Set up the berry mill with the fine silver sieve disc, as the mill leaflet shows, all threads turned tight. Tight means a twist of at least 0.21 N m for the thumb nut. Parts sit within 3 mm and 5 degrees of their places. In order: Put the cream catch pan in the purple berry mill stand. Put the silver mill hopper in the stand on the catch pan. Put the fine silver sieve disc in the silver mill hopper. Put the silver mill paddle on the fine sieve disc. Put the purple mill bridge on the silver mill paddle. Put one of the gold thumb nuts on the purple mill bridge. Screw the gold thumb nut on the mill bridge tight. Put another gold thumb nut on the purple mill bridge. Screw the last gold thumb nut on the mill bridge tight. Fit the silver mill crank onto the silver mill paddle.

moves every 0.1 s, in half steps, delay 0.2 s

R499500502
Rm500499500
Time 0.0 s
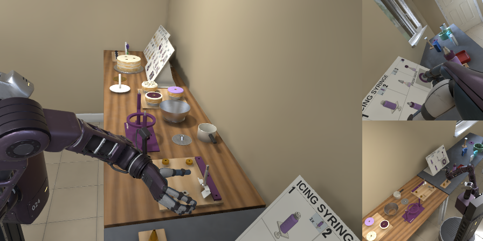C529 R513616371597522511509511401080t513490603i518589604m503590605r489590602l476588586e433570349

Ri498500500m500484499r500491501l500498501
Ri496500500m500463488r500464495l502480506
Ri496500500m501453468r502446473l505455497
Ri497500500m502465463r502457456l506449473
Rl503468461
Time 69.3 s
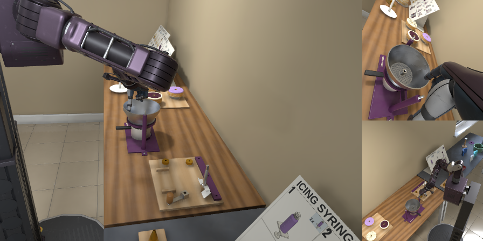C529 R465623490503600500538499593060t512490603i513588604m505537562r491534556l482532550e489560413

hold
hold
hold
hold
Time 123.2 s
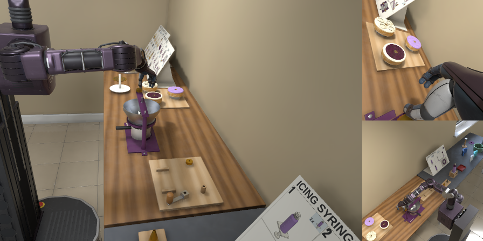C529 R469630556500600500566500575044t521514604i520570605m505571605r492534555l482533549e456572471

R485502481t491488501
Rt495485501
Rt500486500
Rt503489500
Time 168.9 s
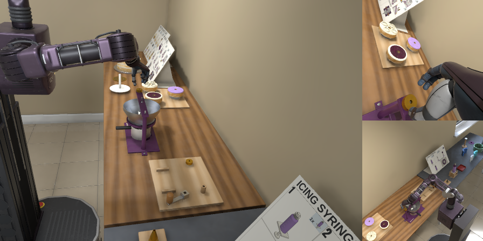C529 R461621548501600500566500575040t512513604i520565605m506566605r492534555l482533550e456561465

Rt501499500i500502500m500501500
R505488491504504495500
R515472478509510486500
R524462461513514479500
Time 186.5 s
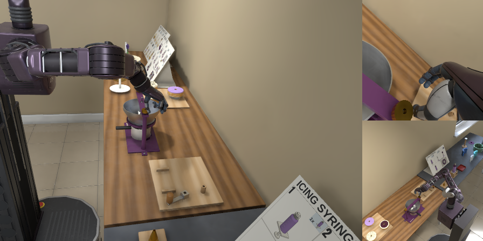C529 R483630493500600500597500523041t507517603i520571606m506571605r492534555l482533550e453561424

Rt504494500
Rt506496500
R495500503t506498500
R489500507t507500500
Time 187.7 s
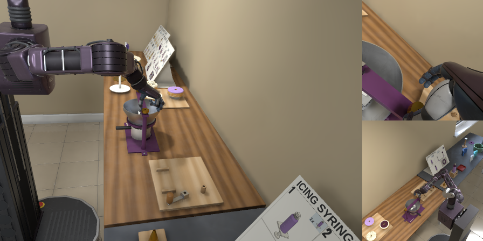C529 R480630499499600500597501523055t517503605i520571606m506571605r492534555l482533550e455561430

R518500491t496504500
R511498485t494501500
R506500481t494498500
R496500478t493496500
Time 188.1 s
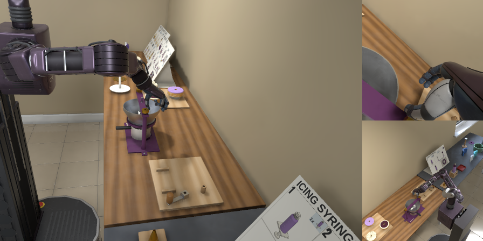C529 R484630499499600500597501523045t519513604i520571606m506571605r492534555l482533550e455561430

R488500479t494494500
R479500485t494491500
R473500492t496489500
R472500502t498487500e499494502
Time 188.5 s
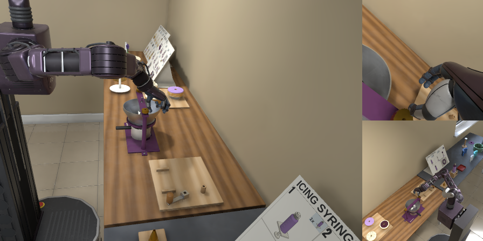C529 R485630495499600500597501523041t514517604i520571606m506571605r492534555l482533550e454561426

R473500513t502487500
R479500521t504489500
R485500527t508493501
R497500529t509498501
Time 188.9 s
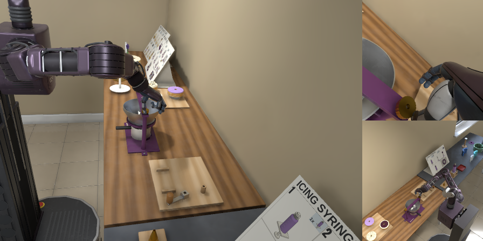C529 R481630494499600500597501523050t505508603i520571606m506571605r492534555l482533550e454561425

R507498525t509503501
R516498517t506506501
R520500510t503509501
R521500500t499509501
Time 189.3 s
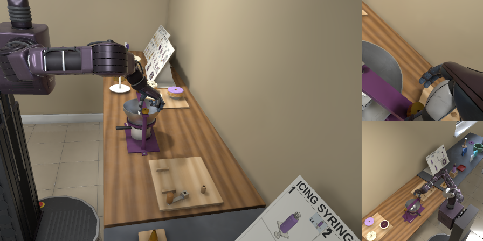C529 R480630498499600500597501523060t513498604i520571606m506571605r492534555l482533550e455561430

R519500491t497510500
R515500484t494509500
R509500478
R498500474t491503500
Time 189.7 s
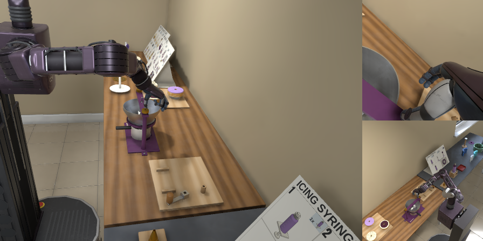C529 R484630499499600500597501523053t521505605i520571606m506571605r492534555l482533550e455561430

R489502476t489499499
R480502483t489495499e494494486
R473500492t492491500
R472500502t496489500
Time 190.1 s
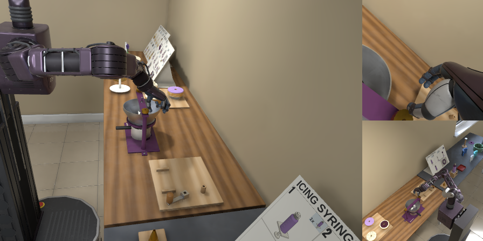C529 R485630495499600500597501523040t515518604i520571606m506571605r492534555l482533550e454562426

R474500511t500488501
R479500521t503490500
R486500525t507492501
R496500528t510496501
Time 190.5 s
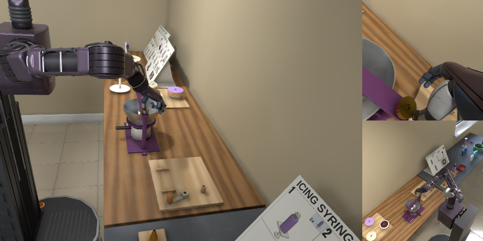C529 R481630494500600500597501523048t504510603i520571606m506571605r492534555l482533550e454561425

R504498526t512501501
R514498521t512506501
R523500513t509510501
R525500501t503511500
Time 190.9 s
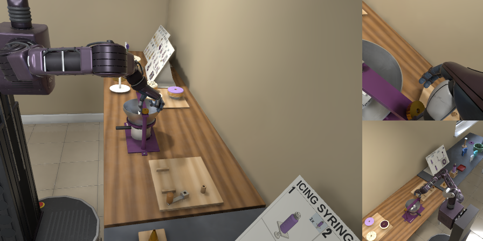C529 R480630498499600500597501523060t509498604i520571606m506571605r492534555l482533550e455561429

R522500490t499510500
R514500483t496507500
R505500478t494504500
R497500476t492501500e493494481
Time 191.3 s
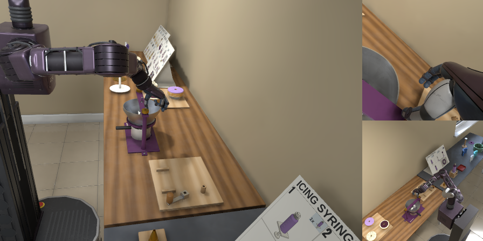C529 R485630499499600500597501523050t521508604i520571606m506571605r492534555l482533550e455562430

R488502477t491497500
R480502483t489494500
R474502490t491490501
Rt494487501
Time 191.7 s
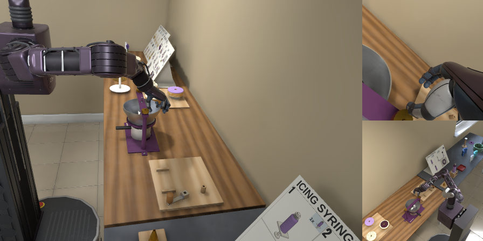C529 R485630495500600500597500523040t517518604i520571606m506571605r492534555l482533550e454561426

Rt499486501
R493500504t501489500
Rt503494500
Rt505496500
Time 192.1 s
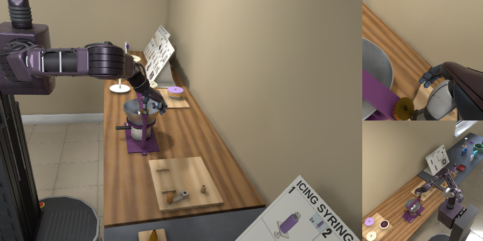C529 R483630493499600500597501523048t507510604i520571606m506571605r492534555l482533550e454561425

R489498507t506499500
R483498514t506501500
R483498520t506503500
R489500524t507505500
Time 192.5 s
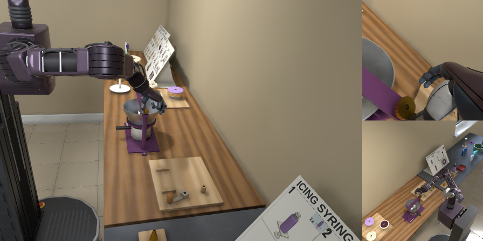C529 R481630493499600500597501523056t508502604i520571606m506571605r492534555l482533550e454561425

R499500525t507507500
R509500524t507508500
R519500519t505509500
R524500511t501510500
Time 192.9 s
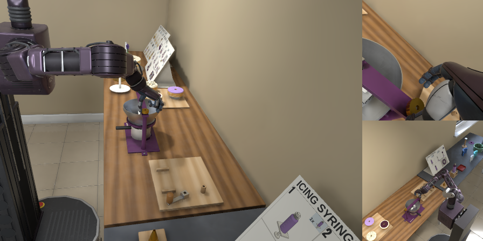C529 R479630497499600500597501523057t512501604i520571606m506571605r492534555l482533550e455561428

R523500499t498509500
R520500489t496506500
R514500483t494503500
R506500479t493500501e495494484
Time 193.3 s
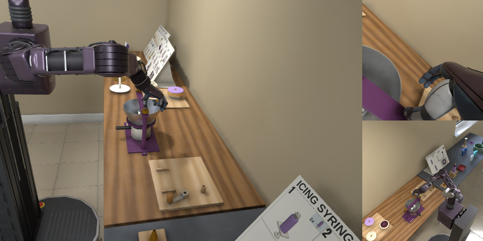C529 R483630500499600500597501523048t519510604i520571606m506571605r492534555l482533550e455562431

R496500478t492497501
R488500479t494495501
R479500485t496492500
R475500492t497489500
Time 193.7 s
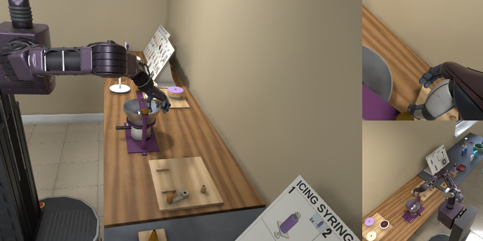C529 R486630496499600500597501523042t514516604i520571606m506571605r492534555l482533550e454561427

R472500504t500488500
R470500510500492500500t503495500i500495500m500495500
R467500511500452500500t506500500
R464500510500412500500m500495500e479490452
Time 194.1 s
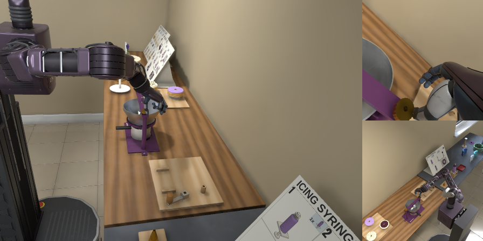C529 R482631493500600500597500523044t506514604i520571606m506571605r492534555l482533550e454561425

R469500505500398500500t508503501i500499500m500499500e477476459
R476502503499400502500t504511499i500497499m499497499r500500499l500500499e481462480
R489500503502432501500t502519496i499493499m499493498r500500497l500500498e489470495
R499496504503472499500t500501500i500498500m500498500r500500501l500499500e496488499
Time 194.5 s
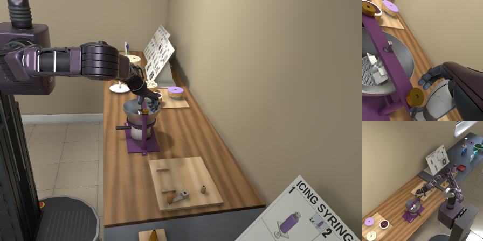C529 R476631494500600499578501562040t511513604i520566606m506566605r492534555l482533550e450559418

Rt500497501i501500500m500496501
Rm500497501r500500502
Rm500496500
Rt500499500m500495500l501501500
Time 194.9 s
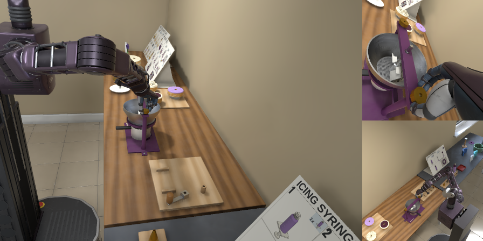C529 R474631495500600500547500588031t513519604i520563605m505562605r492534555l482532549e449555417

R498500499m500495500
Rm500495500
Rm500497500
Rt501512498i499495500m500495498r500500499
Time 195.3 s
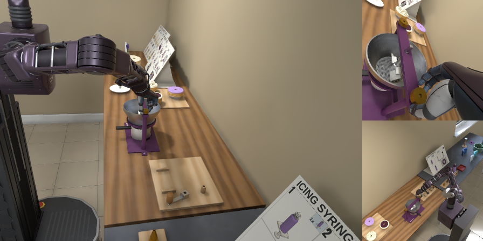C529 R475631495500600499548501588032t513517605i520566605m505557605r492534556l482533550e449555417

Rt502522494i499490499m500491496r500500497l500500498
Rt502526491i499487498m500488494
Rt501517495i500494499m500491496l500500498
Rt501517495m499489495r500500498l500500498
R496498505500510500500t502518495i499497499m499488495r500500498e501514496
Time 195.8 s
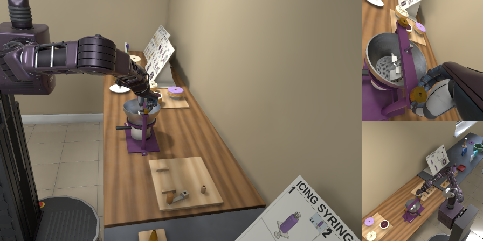C529 R475631494500600499548501588022t513522604i519558604m506555605r492534553l482533548e449555417

R497498503500522500500t502521493i499495499m499487494r500500498l501500498e501522490
R499498504500526500500t503524491i499494498m499486493r500500498
R499498504500528500500t504524491r500500498l500501498
R499498504501528498500t505527490i500492498m500482493r500500498l500500498
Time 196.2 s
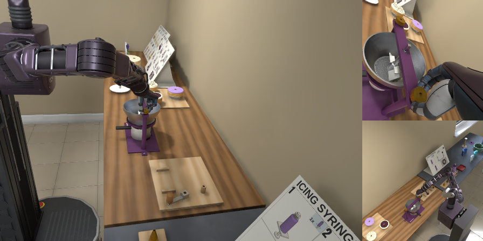C529 R474631494500600500554501584022t512522604i519557604m505555605r492534551l482533546e449558416

R498498506501528498500t506527490m500484494r500501498l500500498
R498498506500528500500
R496498505500528500500
R498498506500528500500
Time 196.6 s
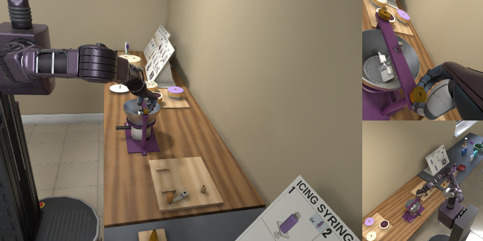C529 R475631494500600500570500571020t510522604i520556604m506553605r492534549l482534544e450561416

R498498506500528500500t509528490i498492498r499501499l500501500
R498498506500530500500
R500498506500530500500e508496521
R500500506500528500500
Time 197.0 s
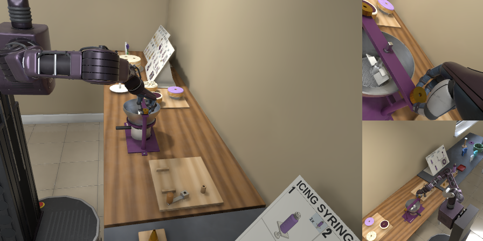C529 R475631494500600500583500555019t509522604i520556604m503552605r492535548l482534543e451562418

R500498506498528499500t511529489r500501499l500501500
R500498506498530499500e508492528
R501500504500528500500
R501498504500520500500t513529489
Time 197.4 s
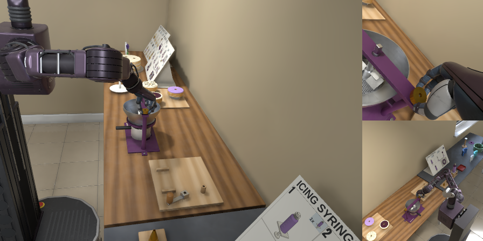C529 R475631494499600500593501537019t508522604i520555604m503552605r491535547l482535543e453562423

hold
Rt514529488i498492497m502487494
R499498510i498491497m502491496
Rt510525491i498492498m501492497
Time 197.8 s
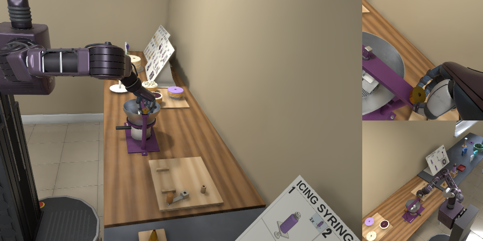C529 R475631494499600500597501523017t509522604i520556604m503549604r491536547l482535543e454561426

Rt504511498i500497500m499496499
Rt499499500i501501500m498500500
Rt500497500i501503500m499502499
Rt501496499i500505500m499504499
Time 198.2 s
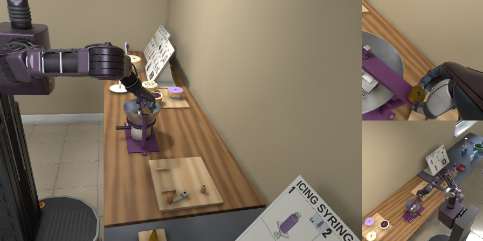C529 R475631493499600499597501523018t510522604i519556604m505550605r491536547l482535543e454561426

Rt503493500i500508501m500513500r500499503l500498502
Rt504495500i500504501m501514500l500499502
Rt504497500m502510500r500498506l500498505
R498500499500496500500t502500500i501500500m502503500l500500503
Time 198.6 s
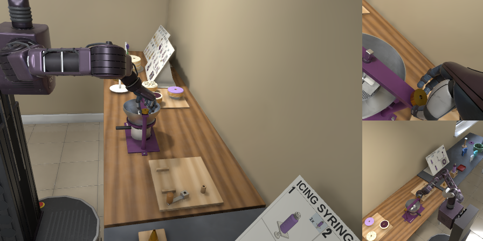C529 R475631495499600500597501523028t509517604i519560605m503554604r491536547l482535543e454561426

R497500501500462500500m501499501r500500503e489494474
R496500501500420500500i500501500r500500502l501500501
R494500500500398500500t500501500r500500502e475480446
R492500500500394500500i500498500m501499500l501499503
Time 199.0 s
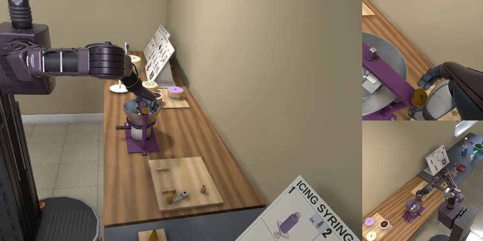C529 R475631495499600499594501534038t513513604i520563605m505565605r491534553l481534547e453561424

R497496503503424499500t500505500i500495500m501495500e487452502
R501496504503466499500i500499500m500495500r500500501
Rm500495500
Rt500501500m500494499
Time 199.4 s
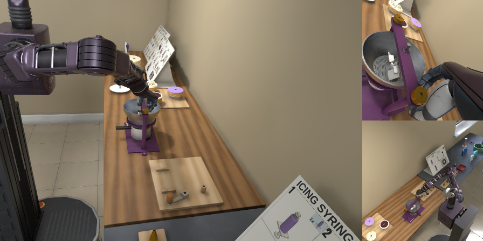C529 R474631494500600499555501583038t513514604i519566606m505564605r492534555l482533549e449554418

Rt500499500m500494499
Rm500495500
Rt500501500m500499500
Rt501513498i500494499m500495498r500500498l500500498
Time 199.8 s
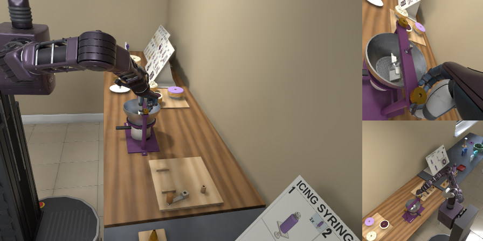C529 R474631495500600499548500588030t513517604i519565606m505556605r492534556l482533550e449553419

Rt502523494i499489498m499491496
Rt502523493i499489497m499489495r500500497
R497498503500506500500t502523493i499491498m499486495l501500498
R499500504500518500500t501523492m500485494r500500498e502528486
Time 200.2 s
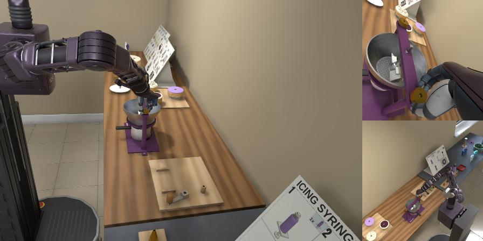C529 R474631495500600499548501588024t513520604i519559605m505556605r492534554l482533549e449553419

R499498504500526500500t501524491i500492498r500500498l501501498
R499498504500528500500t502526490m500485493r500500498l500500498
R499498504500528500500r500500498l500500498
R499498504500528500500t504526490r500500498l500500498
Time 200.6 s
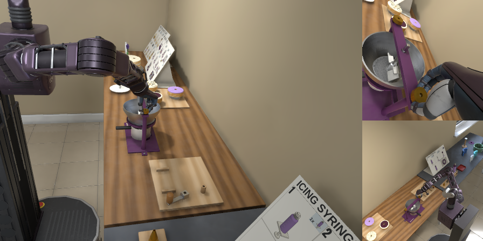C529 R474631495500600499558501582021t512521604i519556604m505555605r492534552l483533547e449557417

R501498504501528498500
R501498504501528498500t507526490r500501498l500501498
R501498504500528500500
R501498504500528500500
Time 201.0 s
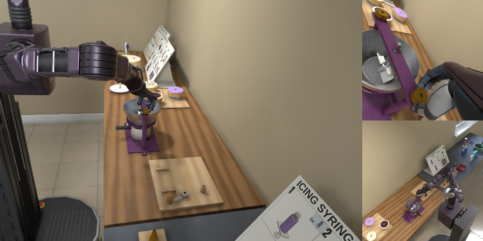C529 R474631495500600500573500568020t509522604i520555604m506555605r492534550l482533545e450560417

R501498503500530500500t511526490i498494498r500501499l500501499
R501498504498530499500
R498498506498528499500
R498498508500528500500t512526490i498493498m499488495r499501499
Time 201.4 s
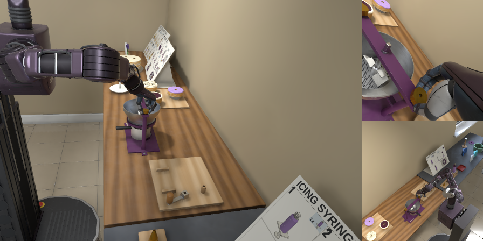C529 R475631494500600500586500551020t507522604i520555604m506554605r492535548l482534543e452561420

R498498508500528500500e507488525
R500498508500528500500e507484531
R499498510500520500500t514526490i499492498
R497498510500510500500
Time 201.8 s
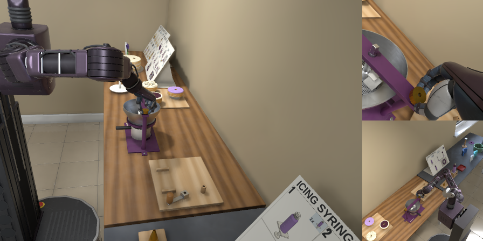C529 R475631494500600500595500532018t507523603i519556604m505552604r491536547l482535543e453561424

hold
Rt516526490m500492496
Rt514524491
Rt508512497i500496499m500496498
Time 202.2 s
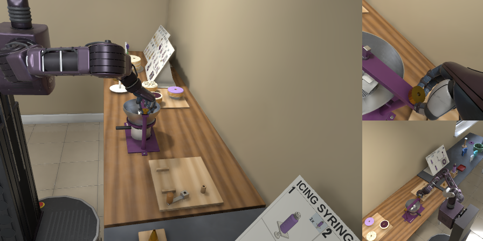C529 R475631493500600500597500523016t508524603i519555604m504550604r491536547l482535543e454560426

R498498514t499500500i500501500m500501500
Rt500498500i500502500m500502500
Rt501496500i500505500m500504500
Rt505493500i500508501m500510500r500499502l500499502
Rt509494501i500505501m501512501r500499503
Rt509496501i501503501r501497504l501498505
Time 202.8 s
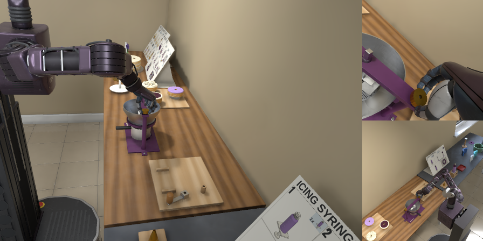C529 R475631495500600500597500523024t504518603i519558604m504554604r491536547l482535543e454560427

Rt504499501m501504501r500499505l500500503
R498500499500470500500t501501500i501501500l500500502
R494500500500426500500m500499500r500501503l500500501
R492500498500400500500r500500502l500500501e475484446
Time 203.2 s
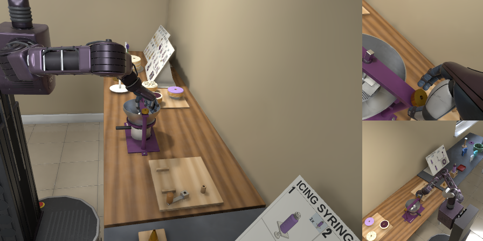C529 R475631495500600500597500523039t513513604i520563605m505565605r492533551l482533547e454560427

R492500500500394500500r500500502l500500501e477460472
R494496505500416500500t500505500i500495500m500495500l501499502e486450504
R498496506503456499500i500499500l501499502
Ri501500500m500495500
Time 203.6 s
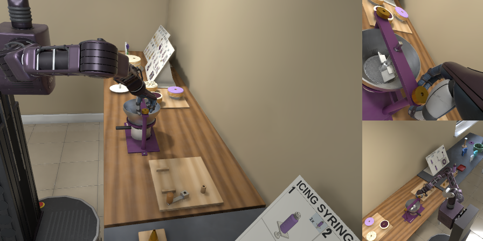C529 R474632494499600499564501577038t513514604i520565605m505564605r491534555l481533548e450556418

R494498500t500499500m500495500
Rm500495500
Rm500495500
Rt500503500i500498500m500498499
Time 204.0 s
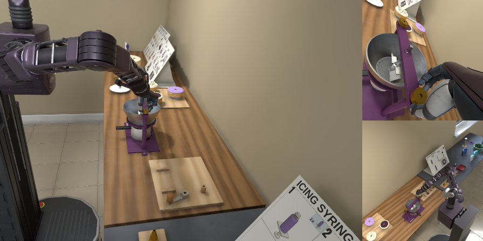C529 R474631495500600500548500588033t513517604i519567606m505559605r491534555l482532550e449553419

Rt501515497i499492499m500494497r500500498l500501499
Rt502524493i499488498m499490495l501500498
Rm499489495r500500497l501500498
R497498503500506500500t501522493i499492498m499486495l501500498
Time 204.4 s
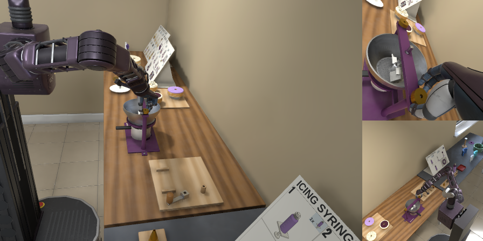C529 R474631495500600500548500588028t513519604i520564605m505555605r491534555l482533550e449553419

R499498504500516500500t501523492i499493498m500483493r500500498l500500498e502520492
R499498504500524500500t502525491r500500498l500500498
R499498502500528500500r500500498l500500498
R501498503500528500500r500500498
